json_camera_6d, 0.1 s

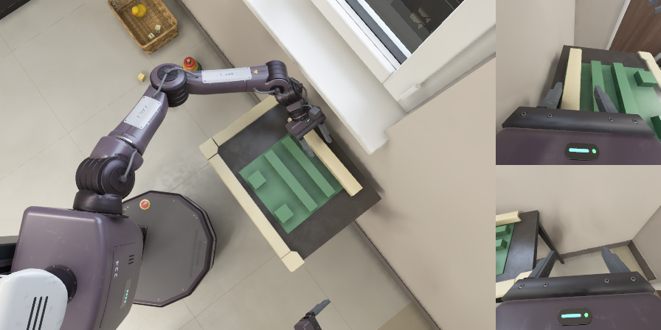R 244 437 1010, 71 -29 64, 48 87 -14, 90. L 226 -60 1132, 52 73 43, -78 61 -10, 62. Base. Camera 1193, 0 -16 -99
{"right": {"position": [0.244, 0.437, 1.010], "rotation": [0.510, -0.404, -0.760, 0.480, 0.866, -0.138], "gripper": 0.090}, "left": {"position": [0.226, -0.060, 1.132], "rotation": [0.337, 0.289, -0.896, -0.783, 0.614, -0.097], "gripper": 0.062}, "base": [0.000, 0.000, 0.000]}

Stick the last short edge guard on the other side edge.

{"right": {"position": [0.244, 0.437, 1.011], "rotation": [0.511, -0.403, -0.759, 0.479, 0.867, -0.138], "gripper": 0.090}, "left": {"position": [0.230, -0.059, 1.134], "rotation": [0.338, 0.289, -0.896, -0.782, 0.615, -0.096], "gripper": 0.062}, "base": [0.000, 0.000, 0.000]}
